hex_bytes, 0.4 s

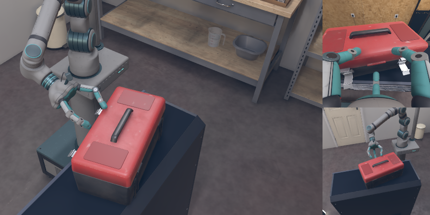R -199 941 913, 78 44 -44, -62 45 -65, 99, tips 0 -59 179, 52 30 179, -52 30 178. Camera 1113, 4 69 72, 100 -5 0

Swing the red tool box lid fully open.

86F77A909800800800756800800800800800800800800800
